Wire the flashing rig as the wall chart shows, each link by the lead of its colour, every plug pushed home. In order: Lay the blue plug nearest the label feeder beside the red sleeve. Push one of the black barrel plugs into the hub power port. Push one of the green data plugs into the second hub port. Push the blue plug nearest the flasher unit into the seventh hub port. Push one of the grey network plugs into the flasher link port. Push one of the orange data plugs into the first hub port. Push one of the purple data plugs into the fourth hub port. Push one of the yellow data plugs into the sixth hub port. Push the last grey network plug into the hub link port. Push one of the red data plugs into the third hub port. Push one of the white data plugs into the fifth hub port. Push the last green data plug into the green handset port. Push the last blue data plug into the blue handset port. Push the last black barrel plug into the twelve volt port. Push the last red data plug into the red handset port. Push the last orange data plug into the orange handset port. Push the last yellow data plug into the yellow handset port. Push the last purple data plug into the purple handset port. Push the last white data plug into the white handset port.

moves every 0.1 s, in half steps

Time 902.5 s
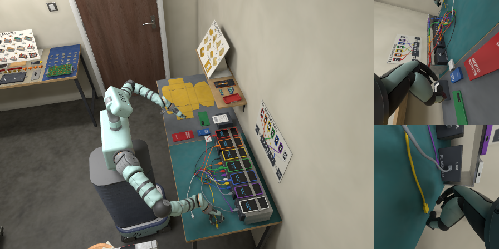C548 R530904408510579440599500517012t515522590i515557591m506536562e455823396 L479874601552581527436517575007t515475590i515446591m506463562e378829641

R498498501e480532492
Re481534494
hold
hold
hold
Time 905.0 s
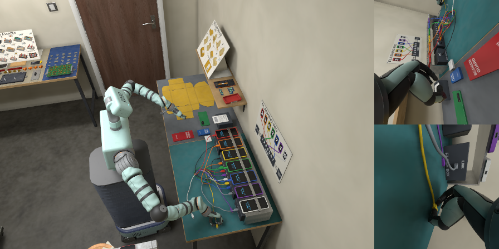C548 R530910407513579440599497517002t514528590i515549591m506536559e450832395 L479874600552581527436517575007t515475590i515446591m506463562e378829641

R491476503500496500500t501508496i502492496
R477468508498492501500t501507496m500500497
R463460515498488501500
R448454527499482503500t501508496m500500497
R437452537499474504500t501510495i501490494
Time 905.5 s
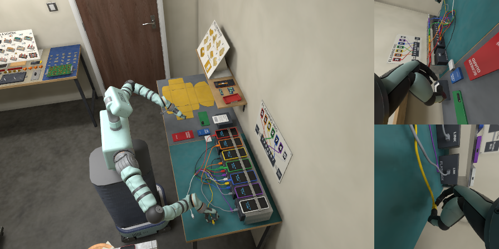C548 R522901411518578441596498527002t515528590i517549592m506536555e446824389 L479874600552581527436517575007t515475590i515446591m506463562e378829641

R435454549499470504500t501511494i501489493m500501498
R439456562501468502500t502513493i501487492
R450458573501468502500t502515492i501486491m500501499
R458460585501468502500t503516491i503485490
R465462591500468500500
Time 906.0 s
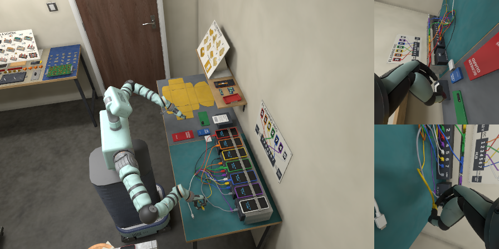C548 R508890429534579449584500554003t514528590i516549592m506538553e441814385 L478874601552581527436517575007t515475590i515446591m506463562e378829641

R470464594500466500500
R470464594500466500500e521500512
R472464593500466500500e524504513
R482466591501466502500e528512518
R493470587501466502500e531516523
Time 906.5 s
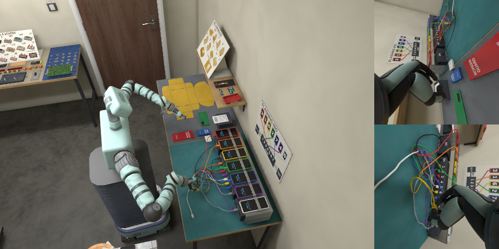C548 R501880456548579461562500578003t515528590i515548592m506538552e447816389 L478874601552581527436517575007t515475590i515446591m506463562e378829641

R509474584502464499500t501515491i503486491e535512526
R522478579502464499500t501516491
R533480575500464500500t501517490i503485490
R543482574502464499500
R545482573502462499500
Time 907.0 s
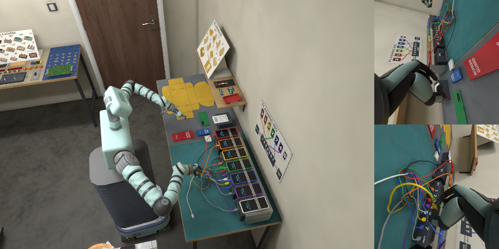C548 R509875478558579480532500595002t514528590i516549592m506538552e458819397 L479874601552581527436517575007t515475590i515446591m506463562e378829641

R547482572502462499500
R547482572502464499500
R548486568501466502500
R548492564501468502500
R551498558501472504500
